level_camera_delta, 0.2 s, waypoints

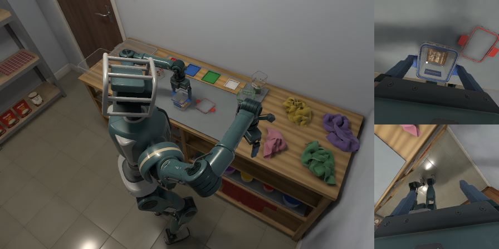R 158 886 598, 0 100 0, 41 0 -91, 110. L -131 1142 1164, -1 100 1, 81 1 -59, 110. Base. Camera 1254, -7 78 62, 100 9 0

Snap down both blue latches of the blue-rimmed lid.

R500500500 L495511493499500499500 B500500500
